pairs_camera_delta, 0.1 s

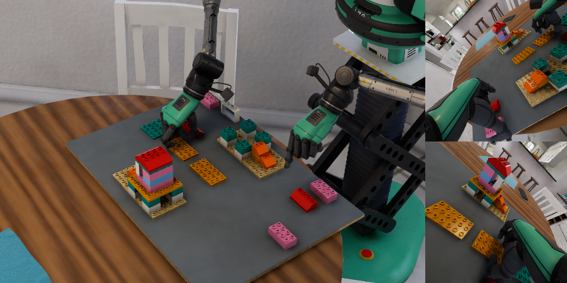R -85 6 1822, -1 78 62, -78 38 -49, 23, tips 16 21 106, 17 73 107, 6 44 75, -10 40 66, -21 39 60. L 220 35 1681, -1 79 62, 81 -36 46, 63, tips 15 8 124, 15 -97 126, 6 -43 74, -10 -40 66, -22 -39 60. Base. Camera 1162, 1 -79 -62

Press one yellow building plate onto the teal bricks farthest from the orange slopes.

R: position x=+0 y=+10 z=+8 rotation rx=-0.1 ry=-0.1 rz=+0.0 grip=-1 thumb thumb_x=+0 thumb_y=+1 thumb_z=+0 index index_x=+0 index_y=-1 index_z=+0 middle middle_x=+0 middle_y=+0 middle_z=+0 ring ring_x=+0 ring_y=+0 ring_z=+0 little little_x=+0 little_y=+0 little_z=+0 | L: position x=+0 y=+0 z=+0 grip=-14 thumb thumb_x=+0 thumb_y=-11 thumb_z=+1 index index_x=+0 index_y=+6 index_z=-1 middle middle_x=+0 middle_y=+0 middle_z=+0 ring ring_x=+0 ring_y=+0 ring_z=+0 little little_x=+0 little_y=+0 little_z=+0 | base forward=+0 left=+0 turn_left=+0.0
